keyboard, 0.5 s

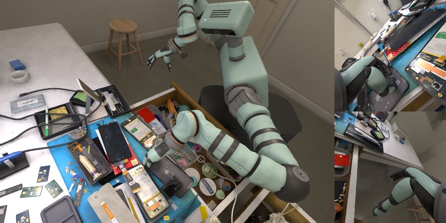R 38 508 721, 5 100 0, -99 5 11, 81, tips 13 -10 103, 18 89 104, 3 90 105. L 32 580 286, -6 100 4, 78 3 62, 1, tips 14 -28 90, 15 -48 92, 5 -37 58. Camera 1342, 10 74 67, 99 -14 0

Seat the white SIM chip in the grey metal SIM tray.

L> d17 r7 s13 q9 x1 thumb 0 0 -1 index 0 -1 0
